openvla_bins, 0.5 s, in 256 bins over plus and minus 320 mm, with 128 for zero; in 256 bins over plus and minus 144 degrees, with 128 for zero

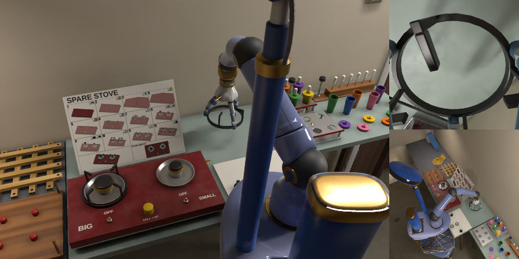R 126 -61 1414, 0 77 63, -37 -59 72, 142, tips 0 -83 146, 69 40 147, -72 40 146. Base. Camera 948, -1 -78 -63

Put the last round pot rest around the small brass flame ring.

98 150 87 128 129 129 239 128 128 128 128 128 128 128 128 128 128 128 128
